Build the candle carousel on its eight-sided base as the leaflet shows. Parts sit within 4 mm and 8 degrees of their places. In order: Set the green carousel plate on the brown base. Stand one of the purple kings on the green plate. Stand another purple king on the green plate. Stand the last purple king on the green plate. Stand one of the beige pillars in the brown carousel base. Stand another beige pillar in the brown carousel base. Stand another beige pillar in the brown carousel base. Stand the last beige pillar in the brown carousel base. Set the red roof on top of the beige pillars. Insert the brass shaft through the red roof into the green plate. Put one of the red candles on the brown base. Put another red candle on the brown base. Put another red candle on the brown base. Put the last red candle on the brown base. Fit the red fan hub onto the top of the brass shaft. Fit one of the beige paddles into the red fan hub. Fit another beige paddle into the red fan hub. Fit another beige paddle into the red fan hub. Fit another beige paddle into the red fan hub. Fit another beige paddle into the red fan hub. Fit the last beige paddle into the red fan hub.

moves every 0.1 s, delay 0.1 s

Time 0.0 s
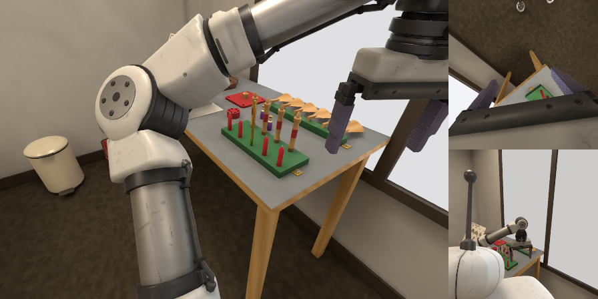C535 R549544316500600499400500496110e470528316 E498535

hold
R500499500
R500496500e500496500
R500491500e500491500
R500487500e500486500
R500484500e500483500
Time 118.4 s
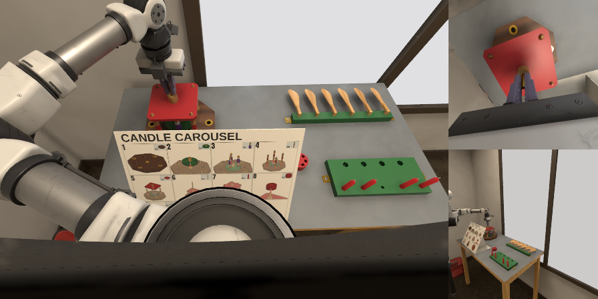C560 R457619369501600501600499492015e413563289 E498560

hold
hold
hold
hold
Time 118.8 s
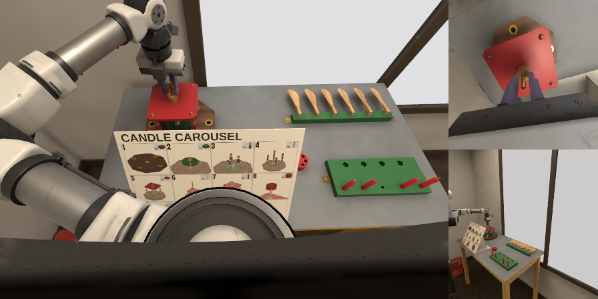C560 R457619369501600501600499492022e413563289 E498560

hold
hold
R500490500
R500480500
R502474497
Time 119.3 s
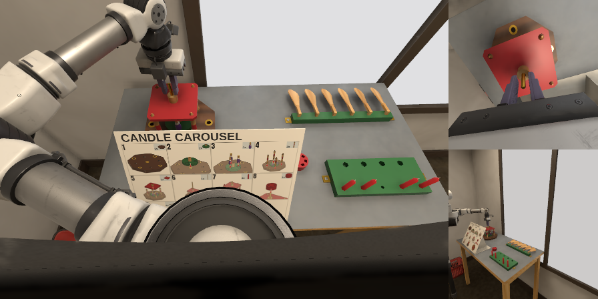C560 R457619369501600501600499492022e413562289 E498560

R507476493
R519482486
R533491478499500500512
R547503476
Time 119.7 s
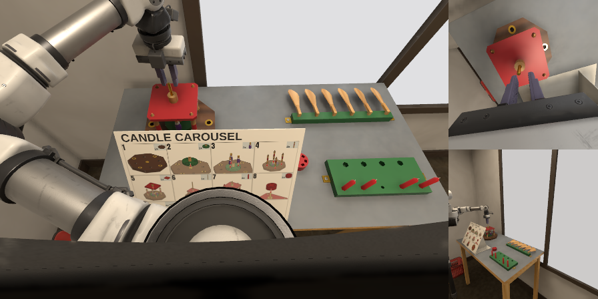C560 R459608367501600501600499492022e414557288 E498560

R556514478e507503517
R560521481499499500500e512505526
R561522483497499500500e517504533
R560520482495498500500e522505538
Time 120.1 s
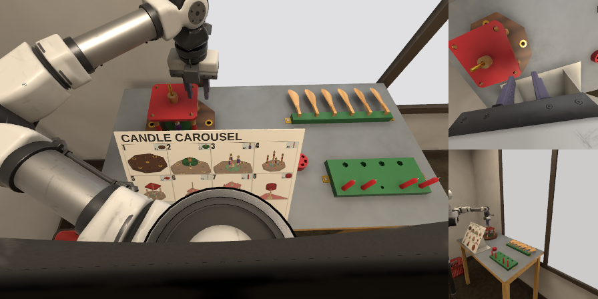C560 R482612357501600500600499492034e417557294 E498560

R561519481494498500500
R561518480494498500500
R561516479494498500500
R561514477493497500500
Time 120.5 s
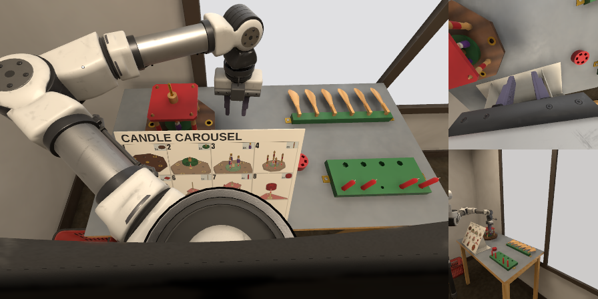C560 R508620349500600492600500495034e428558311 E498560

R561513476493497500500
R560513476494498500500
R560512474494498499500
R560511473494498499500e549514529
